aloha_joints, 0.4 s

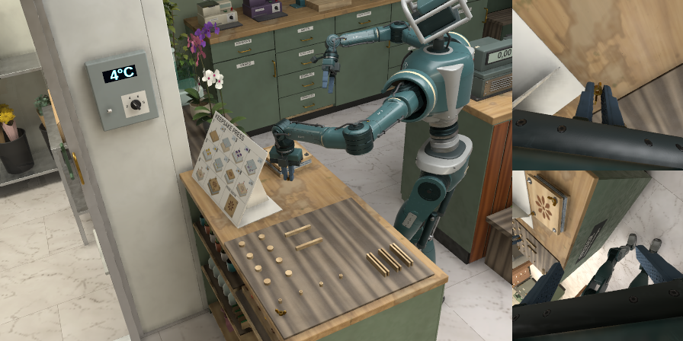R joints 92 34 -95 74 -54 74 -159, 526 -93 1070, -16 55 -82, 19 -80 -57, 110. L joints 67 87 -77 96 93 -79 112, 382 487 980, 0 -9 -100, -98 -22 2, 13. Torso joints 474. Base. Camera -494 1814 2034, 51 -67 -54, -82 -56 -9
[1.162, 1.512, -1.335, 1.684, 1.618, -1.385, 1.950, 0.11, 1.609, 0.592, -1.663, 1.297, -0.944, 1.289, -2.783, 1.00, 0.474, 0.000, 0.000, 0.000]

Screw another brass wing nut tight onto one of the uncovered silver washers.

[1.267, 1.167, -1.346, 1.529, 1.513, -1.496, 2.195, 0.00, 1.608, 0.593, -1.663, 1.298, -0.944, 1.288, -2.784, 1.00, 0.474, 0.000, 0.000, 0.000]
